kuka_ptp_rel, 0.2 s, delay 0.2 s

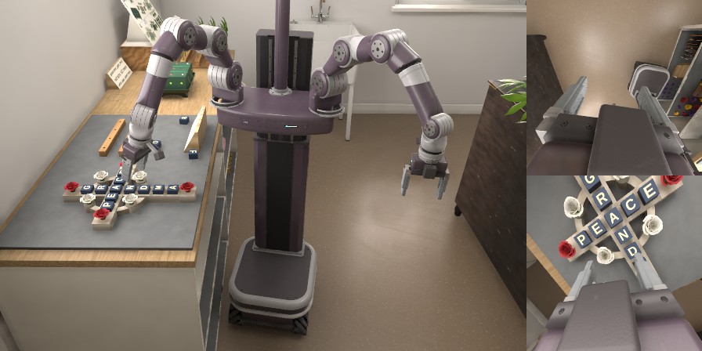R joints 21 28 29 86 -33 38 108, 437 -412 154, -6 -33 -94, -98 21 -1, 70. L joints 43 34 24 76 0 46 -43, 398 503 160, 0 0 -100, 0 -100 0, 94. Torso joints 822. Base. Camera 1554 223 932, -82 -15 -55, -18 98 0

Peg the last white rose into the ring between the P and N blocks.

R: PTP_REL {A1 -0.64, A2 -4.36, A3 -1.14, A4 6.61, A5 -0.65, A6 -0.70, A7 1.47}
L: PTP_REL {A1 -0.08, A2 -0.72, A3 2.60, A4 -2.04, A5 -0.04, A6 0.18, A7 0.12}
SET_torso({t1 3.2})
